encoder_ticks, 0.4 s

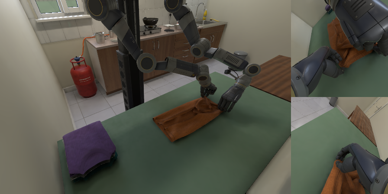R joints -41 43 -27 33 45 -45 -48, 375 269 814, 0 -2 -100, 1 100 -2, 3, tips 16 42 121, 23 58 124, 7 61 124, -10 41 57, -21 40 52. L joints 31 42 -27 36 54 -86 -111, 509 268 818, 1 0 -100, 1 100 0, 23, tips 16 -28 124, 21 -68 125, 4 -65 125, -13 -65 121, -28 -67 109. Torso joints 701. Base. Camera 747 -432 1354, -66 43 -61, 56 83 -2
1578,2536,1741,2427,2566,1531,1507,3,16,42,121,23,58,124,7,61,124,-10,41,57,-21,40,52,2396,2522,1740,2454,2664,1064,782,23,16,-28,124,21,-68,125,4,-65,125,-13,-65,121,-28,-67,109,701,0,0,2048

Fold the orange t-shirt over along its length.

1582,2529,1741,2431,2563,1529,1505,0,17,53,117,22,52,122,5,52,121,-10,43,56,-21,41,51,2394,2522,1740,2452,2662,1069,781,12,15,-32,124,21,-60,126,4,-59,125,-13,-60,122,-28,-62,109,701,0,0,2048
